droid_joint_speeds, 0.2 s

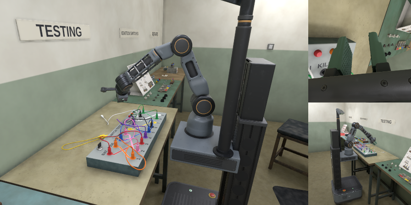R joints -13 17 113 -65 48 20, 541 -15 169, 45 -58 -68, 43 -53 74, 29. Torso joints 434. Base. Camera 35 958 532, 27 -90 -34, -96 -29 2

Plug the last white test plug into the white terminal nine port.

[0.07, 0.18, -0.12, -0.25, -0.10, -0.51, 0.69, 0.000, 0.000, 0.000, 0.00]
